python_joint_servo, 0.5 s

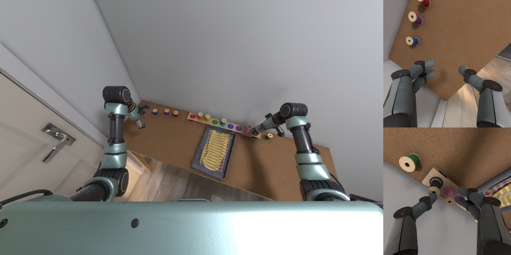R joints 14 32 91 39 -91 -116, 531 -397 101, 23 12 -97, -45 89 0, 38, tips 0 -28 146, 12 27 146, -12 27 146. L joints 21 8 103 13 -111 18, 544 262 173, 22 -6 -97, -95 -25 -20, 44, tips 0 31 146, 12 -30 146, -12 -30 147. Torso joints 763. Base. Head 0 56. Camera 125 -1 732, 56 0 -83, 0 -100 0
right.servo_j([0.236, 0.565, 1.584, 0.681, -1.583, -2.018])
right.gripper.move(0.038)
right.move_thumb(0.000, -0.028, 0.146)
right.move_index(0.012, 0.027, 0.146)
right.move_middle(-0.012, 0.027, 0.146)
left.servo_j([0.371, 0.147, 1.804, 0.226, -1.945, 0.318])
left.gripper.move(0.044)
left.move_thumb(0.000, 0.031, 0.146)
left.move_index(0.012, -0.030, 0.146)
left.move_middle(-0.012, -0.030, 0.147)
torso.move(0.763)
base.move(0.000, 0.000, 0.000)
head.move(-0.001, 0.979)

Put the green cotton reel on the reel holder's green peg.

right.servo_j([0.229, 0.694, 1.409, 0.816, -1.453, -2.142])
right.move_index(0.012, 0.026, 0.146)
right.move_middle(-0.012, 0.026, 0.146)
left.servo_j([0.372, 0.146, 1.803, 0.224, -1.945, 0.318])
left.move_thumb(0.000, 0.032, 0.146)
